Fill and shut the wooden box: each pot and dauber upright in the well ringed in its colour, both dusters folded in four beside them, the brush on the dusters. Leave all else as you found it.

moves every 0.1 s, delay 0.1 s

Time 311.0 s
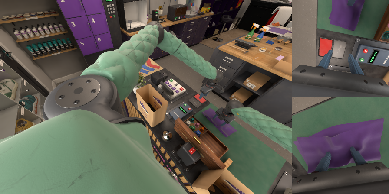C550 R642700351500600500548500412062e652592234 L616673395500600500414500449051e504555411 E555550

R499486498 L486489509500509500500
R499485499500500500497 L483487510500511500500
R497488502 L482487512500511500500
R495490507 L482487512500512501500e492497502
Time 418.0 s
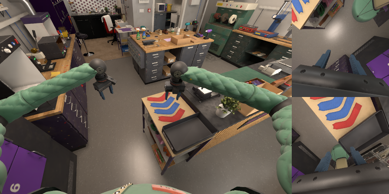C545 R541628374500600500600500497061e654592319 L433628381500600499443499418061e333594313 E500545

B531552441
B529550444
B528549446
B526545451
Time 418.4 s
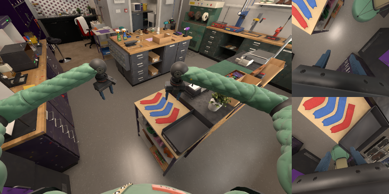C545 R541628373500600500600500497061e654591318 L434628380500600499443499418061e333594311 E500545

B525542454
B521537459
B518532464
B515527470
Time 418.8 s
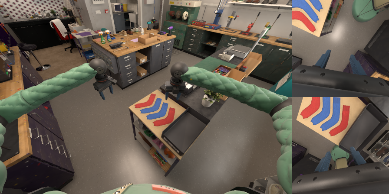C545 R541628373500600500600500497061e655591319 L434628380500600499443499418061e334594309 E500545

B513522476
B510517481
B506511488
hold
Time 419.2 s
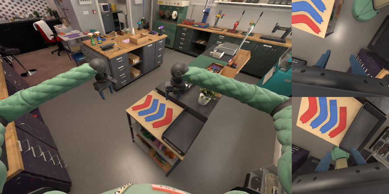C545 R541628373500600500600500497061e655591319 L434628380500600499443499418061e334594307 E500545

hold
hold
hold
hold
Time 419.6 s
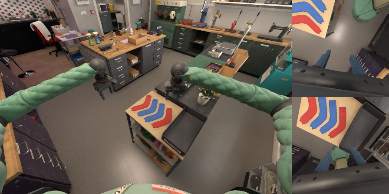C545 R541628373500600500600500497061e654591320 L433628380500600499443499418061e333594307 E500545

hold
B500500500
B502502500
B504504499
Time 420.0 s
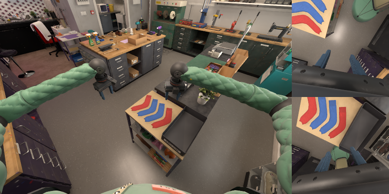C545 R541628373500600500600500498061e654591321 L433628381500600499443499418061e333594307 E500545

B505506499
R500499499 B507508499
B510510499
B512513499
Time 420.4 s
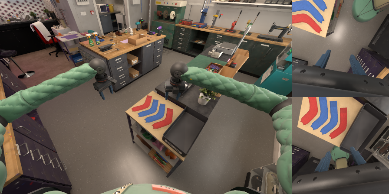C545 R541628373500600500600500498061e653591322 L433628381500600499443499418061e332594308 E500545

B514515498
B516516497
B518519498
B520521498
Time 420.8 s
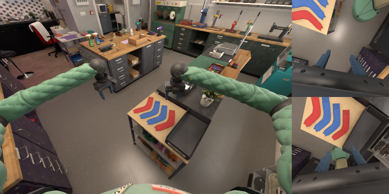C545 R541628373500600500600500498061e653592322 L433628381500600499443499418061e332594308 E500545

B522522497
B523523497
B524526497
B525527497
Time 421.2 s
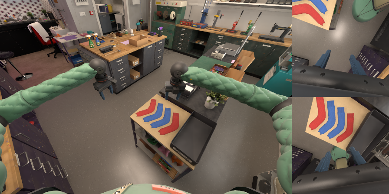C545 R541628373500600500600500498061e653592322 L433628381500600499443499418061e332594308 E500545

B528529496
B529530496
B529530496
B530531496
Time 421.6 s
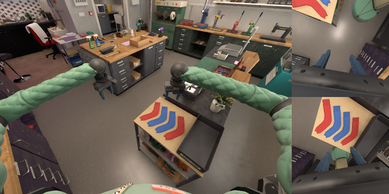C545 R541628373500600500600500498061e653592322 L433628381500600499443499418061e332594309 E500545

B531533496
B532534496
B533535496
B534535496
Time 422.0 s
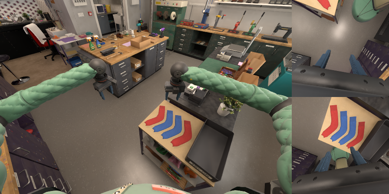C545 R541628373500600500600500498061e652591322 L433628381500600499443499418061e331594309 E500545

B534536495
B534536495
B534536496
B535536496
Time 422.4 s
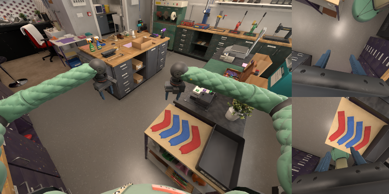C545 R541628373500600500600500498061e652591322 L433628381500600499443499418061e331594309 E500545

B534535495
B534535495
B533534496
B533534496
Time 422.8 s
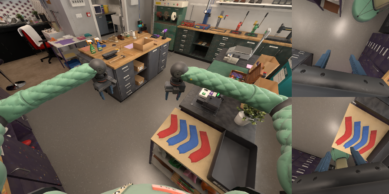C545 R541628373500600500600500497061e653591322 L433628380500600499443499418061e331594309 E500545

B532533496
B531533496
B530532496
B529531496
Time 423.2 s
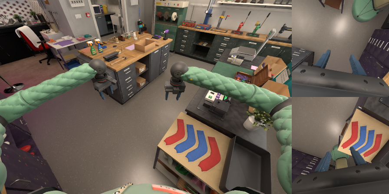C545 R541628373500600500600500497061e653591321 L433628380500600499443499418061e332594308 E500545

B528530496
B526528497
B525526497
B524524497
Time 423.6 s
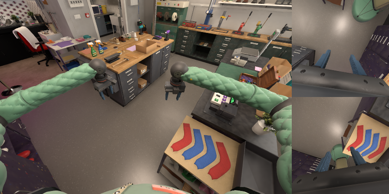C545 R541628373500600500600500498061e654591321 L433628380500600499443499418061e332594308 E500545

B523524497
B520521497
B518519497
B517518498
